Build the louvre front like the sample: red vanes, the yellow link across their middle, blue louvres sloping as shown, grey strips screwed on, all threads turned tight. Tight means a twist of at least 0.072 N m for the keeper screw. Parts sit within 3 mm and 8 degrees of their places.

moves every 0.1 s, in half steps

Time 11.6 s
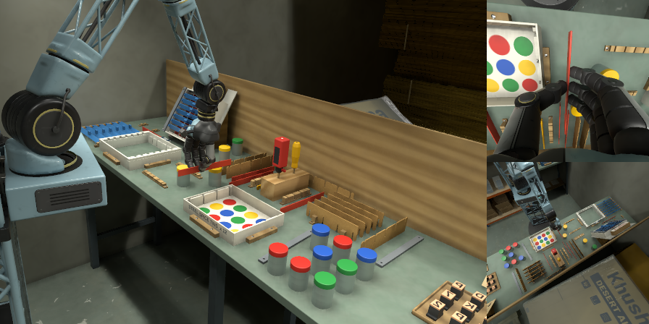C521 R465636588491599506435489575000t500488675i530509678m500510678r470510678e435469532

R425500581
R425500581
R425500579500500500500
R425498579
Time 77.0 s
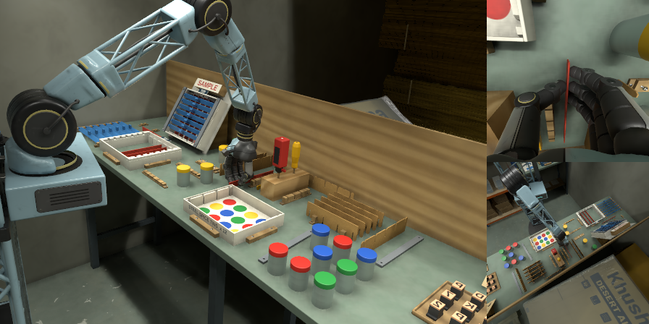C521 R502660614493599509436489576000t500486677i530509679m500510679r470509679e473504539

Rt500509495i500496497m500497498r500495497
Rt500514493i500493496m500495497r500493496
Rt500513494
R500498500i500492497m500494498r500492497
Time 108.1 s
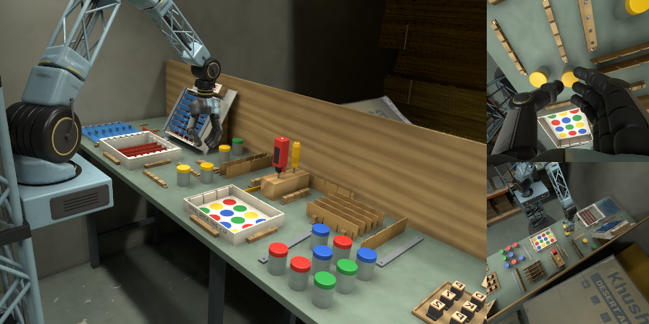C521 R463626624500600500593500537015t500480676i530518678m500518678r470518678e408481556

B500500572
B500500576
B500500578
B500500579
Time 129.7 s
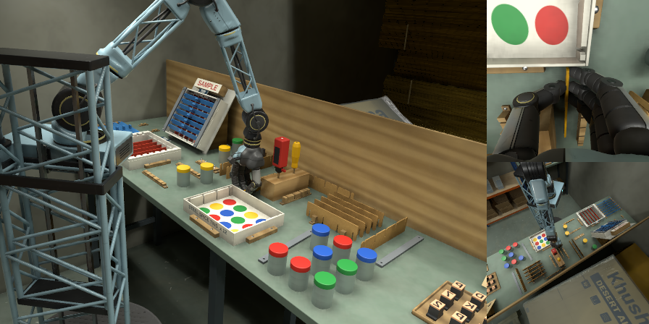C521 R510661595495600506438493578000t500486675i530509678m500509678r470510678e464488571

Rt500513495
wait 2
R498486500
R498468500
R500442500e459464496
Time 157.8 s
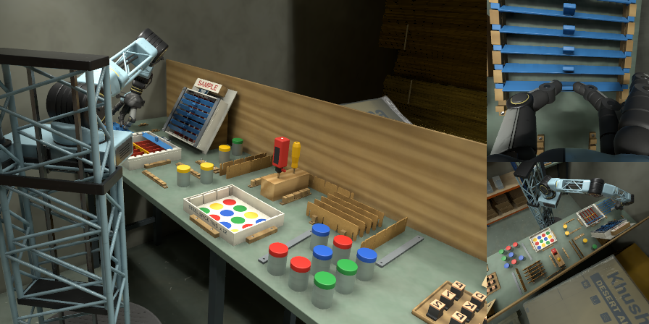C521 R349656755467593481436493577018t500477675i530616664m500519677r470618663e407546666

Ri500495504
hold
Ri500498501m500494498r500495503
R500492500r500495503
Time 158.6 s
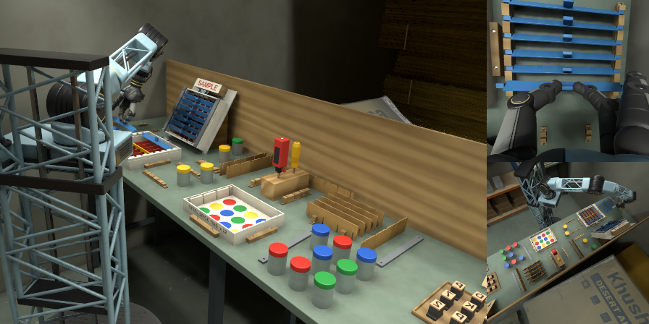C521 R349648754467593482436492577018t500478676i530610669m500519678r470605671e407541665

R525422470r500497501
R543438446
R558468428t500505498m500493498r500498501
R565492418498500502500t500506498i500499501m500492497r500497502
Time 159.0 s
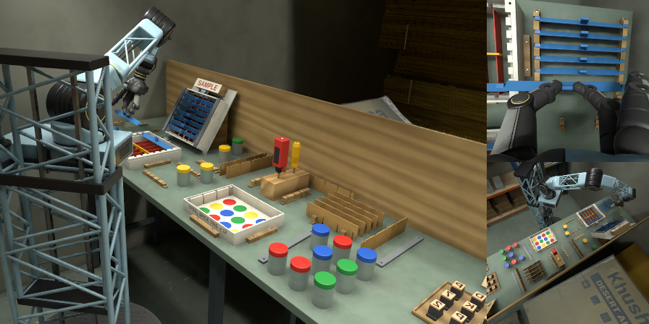C521 R359636742467593482436492577018t500478676i530612668m500519678r470602672e416525656

R567500416t500507498i500498502m500490497r500495503e571450447
R567500416t500508497i500497502m500489496r500495503e567454446
R567500416m500487495r500495502e559456444
R567500416t500509497m500486495
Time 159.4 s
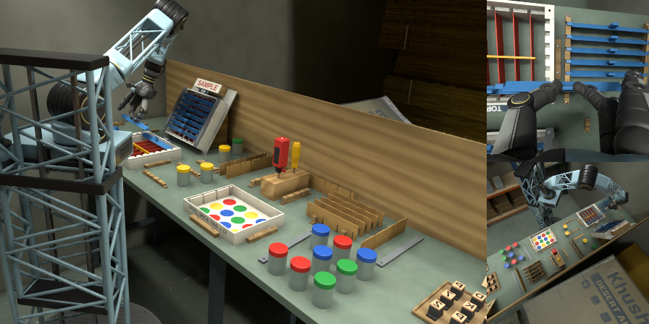C521 R373636724466592482437492577017t500478675i530607671m500519678r470596676e430514644

R567500416
R569500415i500501499
R569500415
R567500416
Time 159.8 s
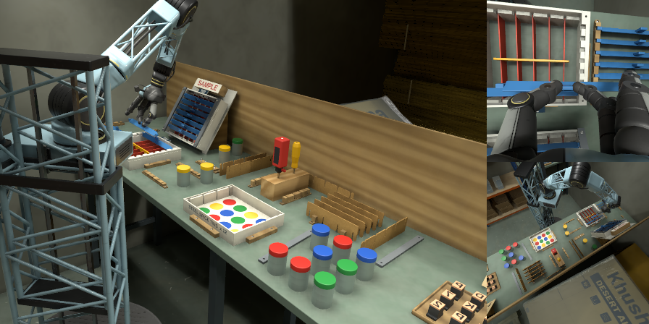C521 R387636706466592482437492577017t500478675i530604673m500519678r470595676e440505630

R567500418
R560508428496500500500
R545520444m500488496r500499500
R527530465t500507498m500489497e523508488
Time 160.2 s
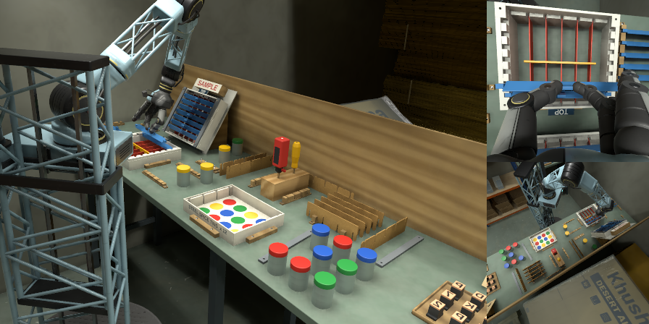C521 R399638692466592481437492577017t500478675i530603673m500519678r470594676e447500620

R511530485t500504499m500494498e516514503
R504522498i500507496r500504499
Ri500508495r500506498
R498502500r500506498
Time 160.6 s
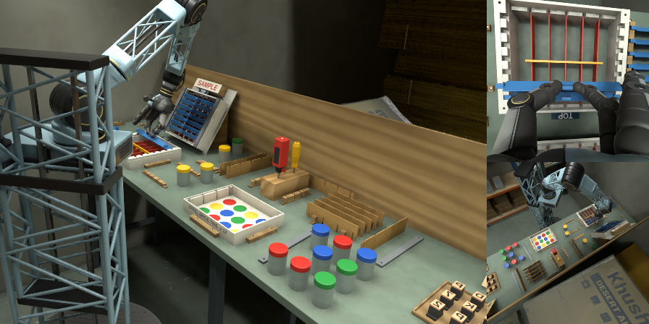C521 R399642691466592481437493577018t500478676i530609670m500519678r470599675e449502620

Ri500504497r500504498
hold
hold
R502504500504500504500
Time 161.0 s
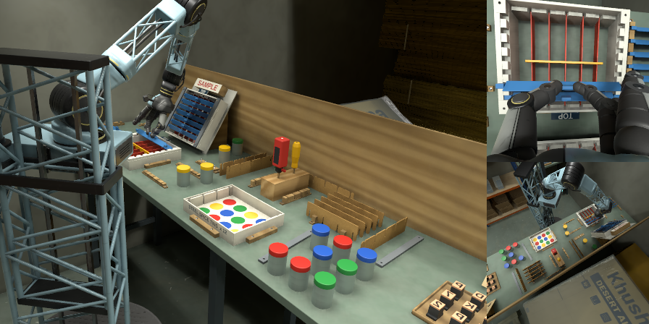C521 R399642691466592481437492577018t500478676i530608670m500519678r470602673e449502620

R504510498507500509500
R504516498
R502516498
R500510498
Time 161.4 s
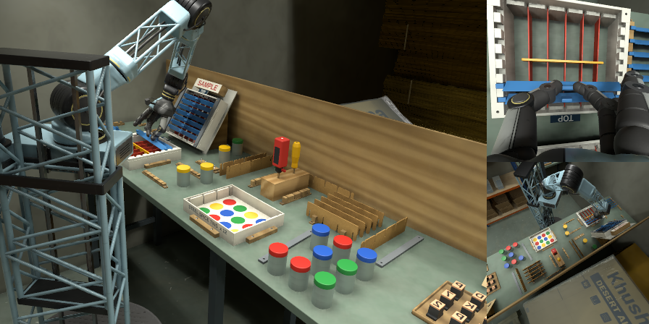C521 R400645691462591483437488577018t500478676i530608671m500519678r470602673e453505619

R504504496
R504504498498500498500
R500508500496500496500
R496508502495500494500
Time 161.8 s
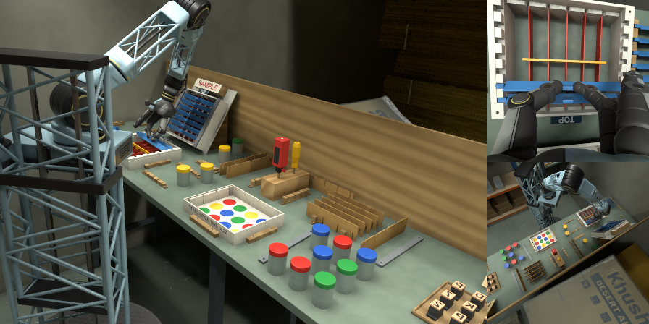C521 R400647690464591482437490577018t500478676i530608671m500519678r470602673e452505620

R498508502496500496500
hold
hold
hold
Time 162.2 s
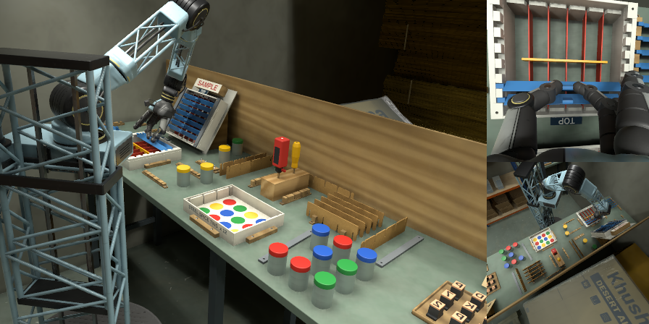C521 R400647691465591480437492577018t500478676i530608671m500519678r470602673e451506622

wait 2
Rt500502499i500502498m500497499
Rt500501500i500501500m500499500
Rt500499500m500501500
Rt500499500i500502499
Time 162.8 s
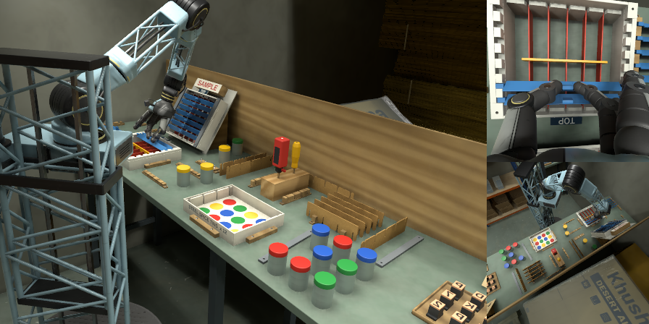C521 R400647691465591480437492577020t500478676i530607671m500520678r470602673e451506622

Rt500499500m500501500
Rt500498500i500499501m500501500
Rt500495500i500499500m500504500
Rt500496500
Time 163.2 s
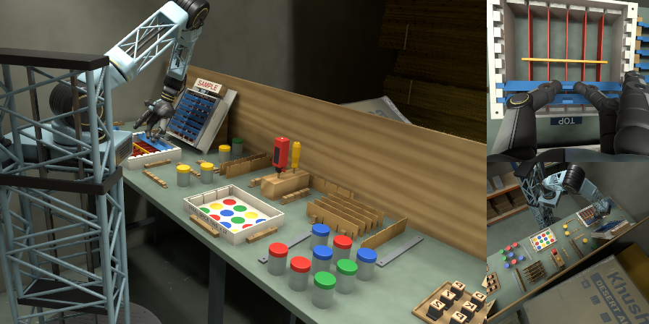C521 R400647691465591480437492577024t500475676i530607671m500522678r470602673e451506622

Ri500508494r500510494
Ri500513491m500502500r500516490
Ri500512491r500516489
Ri500514489r500513490
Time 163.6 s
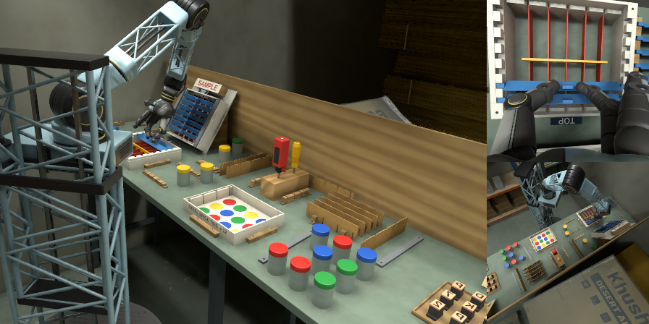C521 R400647691465591480437492577030t500473676i530613667m500525678r470615665e451506622

R500492500i500511491r500508493
R500480500r500506495
R496462502
R489444509
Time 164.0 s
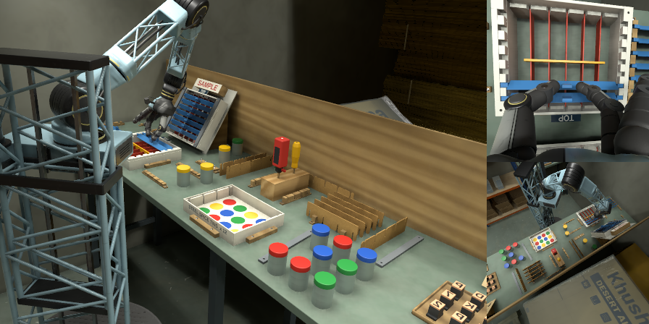C521 R400643691465591480437492577030t500473676i530624658m500526678r470624657e450503621

R471446529i500501499
R447468553
R430490571
R425498577500500498500e459532560
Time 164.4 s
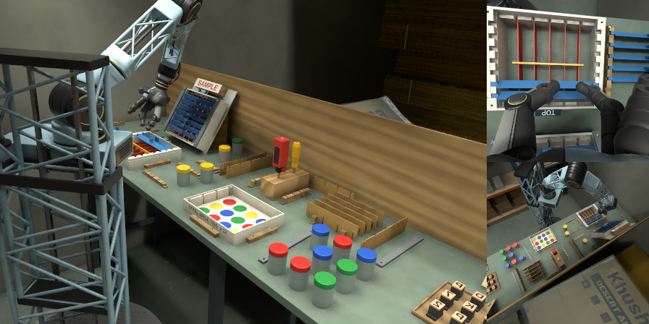C521 R390636701465591480437492577030t500472676i530623658m500526678r470625657e443503626

R425498577i500502498
R425498577
R425500577
R425502575
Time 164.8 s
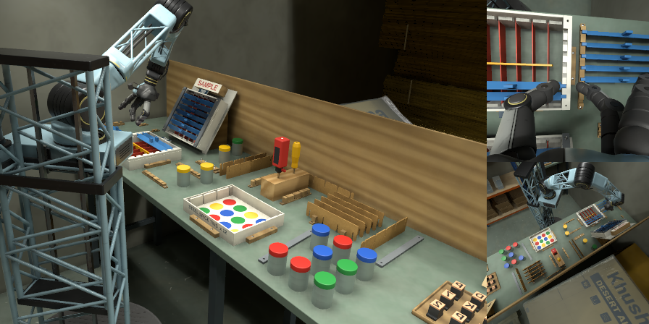C521 R374635717466592480437493577030t500472676i530623659m500526678r470625657e433510639

R425500575
R425500577504500500500
R425500577
R427500575
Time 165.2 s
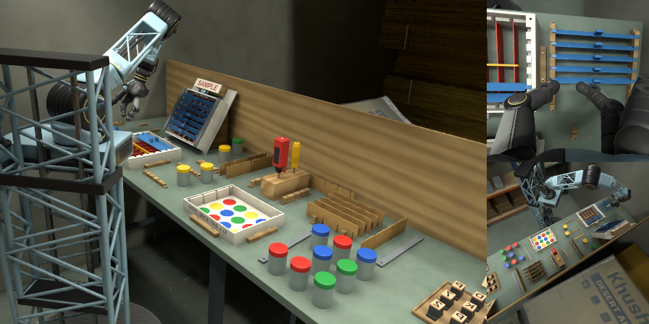C521 R358636734466592480436493577030t500472676i530623659m500526678r470625657e420519651

R429508575502502498500
R432520570
R447540553
R474558526
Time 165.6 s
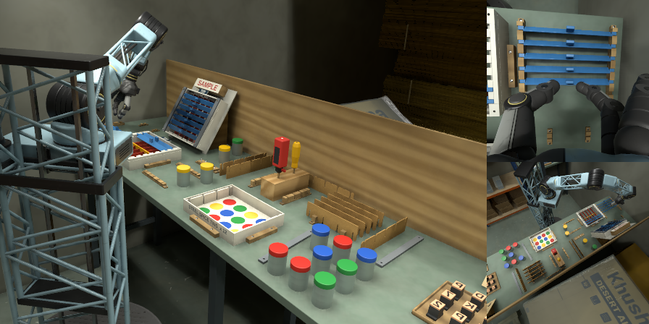C521 R344640748467592480437494577030t500472676i530623659m500526678r470625657e406532661

R495560507e501540516
R502544500
R502526500
hold
